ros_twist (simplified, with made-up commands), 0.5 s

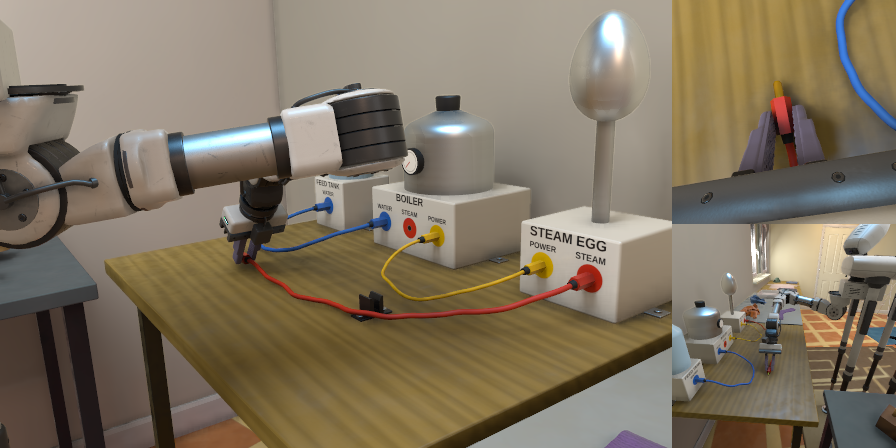R 553 389 24, -11 56 -82, 98 18 -1, 19. Base. Camera 301 -708 345, 36 90 -24, 92 -38 -5

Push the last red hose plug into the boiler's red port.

twist: {linear: {x: 0.094, y: -0.040, z: 0.104}, angular: {x: 0.00, y: 0.00, z: -0.61}}
gripper: {position: 0.000}
cmd_vel: {linear: {x: 0.000, y: 0.000}, angular: {z: 0.000}}
